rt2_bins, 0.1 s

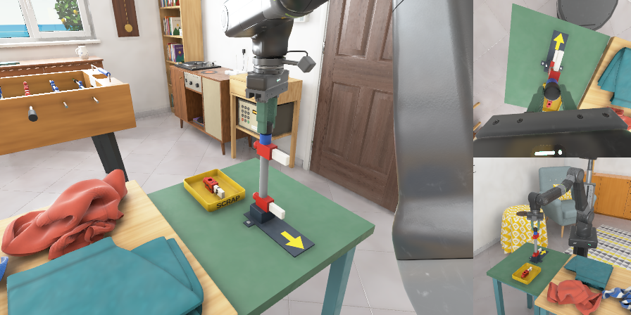R 485 -362 268, 0 0 -100, -2 100 0, 31. Base. Camera 183 185 493, 52 -73 -44, -82 -58 -1

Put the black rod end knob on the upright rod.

0 128 128 128 128 128 106 149 128 128 128
